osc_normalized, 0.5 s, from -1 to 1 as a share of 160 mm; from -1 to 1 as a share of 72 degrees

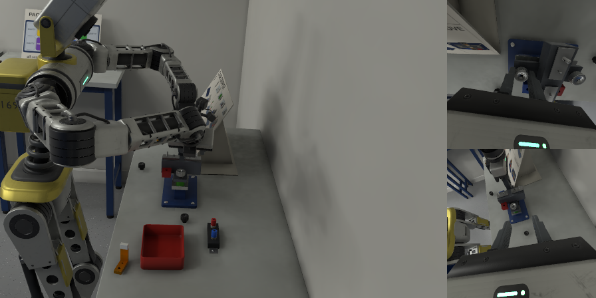R 420 -147 249, 7 74 -67, 100 -9 0, 44. L 396 113 111, 0 0 -100, -16 -99 0, 27. Base. Camera 391 -1369 821, 8 90 -42, 100 -5 8

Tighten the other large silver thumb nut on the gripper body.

[0.000, 0.000, 0.000, 0.000, 0.000, 0.000, 0.20, 0.000, 0.000, -0.002, 0.000, 0.000, -0.780, 1.00, 0.000, 0.000, 0.000]
